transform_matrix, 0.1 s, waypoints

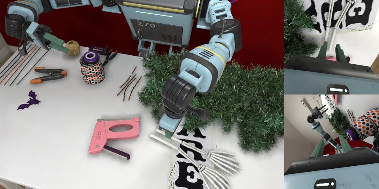R 494 -283 204, 11 97 -20, -36 -15 -92, 50. L 683 184 92, -1 0 -100, 97 -25 -1, 27. Camera 1084 197 762, -61 -17 -77, -27 96 0
right matrix: 0.928 -0.356 0.110 0.494 -0.172 -0.146 0.974 -0.283 -0.331 -0.923 -0.196 0.204; gripper: 0.050
left matrix: 0.254 0.967 -0.009 0.683 0.967 -0.254 -0.003 0.184 -0.005 -0.008 -1.000 0.092; gripper: 0.027

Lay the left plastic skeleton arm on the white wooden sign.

right matrix: 0.926 -0.360 0.115 0.494 -0.176 -0.143 0.974 -0.282 -0.334 -0.922 -0.196 0.205
left matrix: 0.259 0.966 -0.011 0.643 0.966 -0.259 -0.002 0.191 -0.004 -0.010 -1.000 0.147; gripper: 0.045
